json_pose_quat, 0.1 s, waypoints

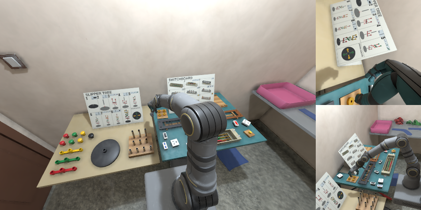R 540 84 140, 13 -19 -97, 85 52 1, 40, tips 12 13 105, 17 66 105, 4 66 106. Base. Head -10 44. Camera 21 145 694, 71 -12 -69, -17 -98 0
{"arm": {"position": [0.540, 0.084, 0.140], "rotation": [0.105, 0.487, 0.865, -0.052], "gripper": 0.040, "thumb": [0.012, 0.013, 0.105], "index": [0.017, 0.066, 0.105], "middle": [0.004, 0.066, 0.106]}, "base": [0.000, 0.000, 0.000], "head": [-0.173, 0.766]}

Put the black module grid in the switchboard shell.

{"arm": {"position": [0.525, -0.004, 0.110], "rotation": [0.056, 0.273, 0.960, -0.010], "thumb": [0.013, 0.014, 0.105]}, "base": [0.000, 0.001, 0.000], "head": [-0.164, 0.770]}
